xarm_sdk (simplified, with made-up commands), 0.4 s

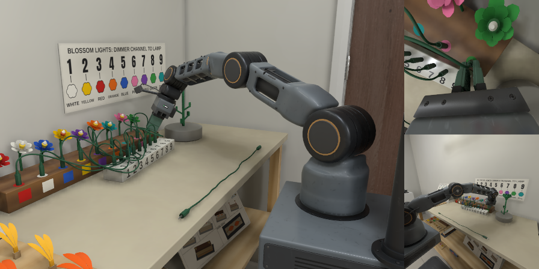R 672 -262 77, 38 28 -88, 60 -80 0, 10. Base. Camera 51 790 366, 37 -89 -25, -92 -38 0
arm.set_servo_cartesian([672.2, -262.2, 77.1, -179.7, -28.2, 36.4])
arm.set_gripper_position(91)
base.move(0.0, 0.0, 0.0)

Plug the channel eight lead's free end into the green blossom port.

arm.set_servo_cartesian([672.2, -262.2, 63.9, -179.5, -27.8, 36.2])
arm.set_gripper_position(0)
